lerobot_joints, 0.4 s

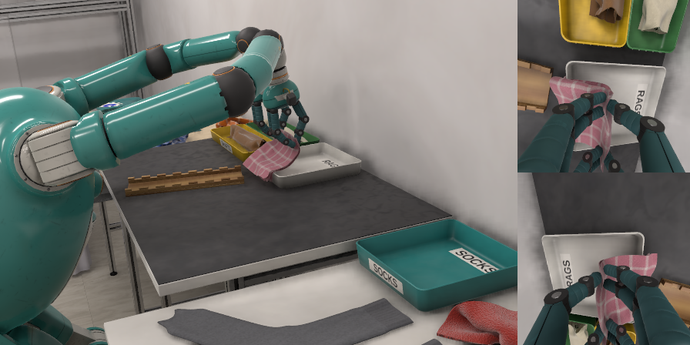R joints 130 42 -75 71 91 -93 -122, 632 -41 103, 20 0 -98, -98 0 -20, 0, tips 0 -10 146, 12 7 147, -12 5 147. L joints 129 45 -75 74 91 -92 -123, 631 63 103, 20 0 -98, 98 0 20, 0, tips 0 12 146, 12 -4 147, -12 -5 147. Torso joints 326. Base. Camera 40 -1417 498, 33 90 -30, 93 -36 -8
{"right_j1.pos": 129.8, "right_j2.pos": 41.9, "right_j3.pos": -74.8, "right_j4.pos": 71.3, "right_j5.pos": 90.9, "right_j6.pos": -92.7, "right_j7.pos": -121.7, "right_grip.pos": 0, "right_thumb_x.pos": 0.0, "right_thumb_y.pos": -10.4, "right_thumb_z.pos": 145.6, "right_index_x.pos": 11.5, "right_index_y.pos": 7.5, "right_index_z.pos": 146.6, "right_middle_x.pos": -11.5, "right_middle_y.pos": 5.4, "right_middle_z.pos": 146.8, "left_j1.pos": 129.2, "left_j2.pos": 45.5, "left_j3.pos": -74.8, "left_j4.pos": 74.4, "left_j5.pos": 91.3, "left_j6.pos": -92.3, "left_j7.pos": -122.6, "left_grip.pos": 0, "left_thumb_x.pos": 0.0, "left_thumb_y.pos": 11.6, "left_thumb_z.pos": 145.5, "left_index_x.pos": 11.5, "left_index_y.pos": -4.4, "left_index_z.pos": 146.9, "left_middle_x.pos": -11.5, "left_middle_y.pos": -5.2, "left_middle_z.pos": 146.7, "t1.pos": 326.3, "forward.pos": 0.0, "left.pos": 0.0, "turn_left.pos": 0.0}

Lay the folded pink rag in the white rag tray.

{"right_j1.pos": 128.0, "right_j2.pos": 39.4, "right_j3.pos": -75.2, "right_j4.pos": 65.1, "right_j5.pos": 89.6, "right_j6.pos": -90.9, "right_j7.pos": -125.8, "right_grip.pos": 0, "right_thumb_x.pos": 0.0, "right_thumb_y.pos": 8.5, "right_thumb_z.pos": 136.2, "right_index_x.pos": 11.5, "right_index_y.pos": -6.3, "right_index_z.pos": 140.2, "right_middle_x.pos": -11.5, "right_middle_y.pos": -9.1, "right_middle_z.pos": 139.6, "left_j1.pos": 127.5, "left_j2.pos": 42.4, "left_j3.pos": -75.3, "left_j4.pos": 67.4, "left_j5.pos": 90.2, "left_j6.pos": -90.9, "left_j7.pos": -126.9, "left_grip.pos": 0, "left_thumb_x.pos": 0.0, "left_thumb_y.pos": -6.6, "left_thumb_z.pos": 136.8, "left_index_x.pos": 11.5, "left_index_y.pos": 9.5, "left_index_z.pos": 140.1, "left_middle_x.pos": -11.5, "left_middle_y.pos": 8.5, "left_middle_z.pos": 140.1, "t1.pos": 326.3, "forward.pos": 0.0, "left.pos": 0.0, "turn_left.pos": 0.0}
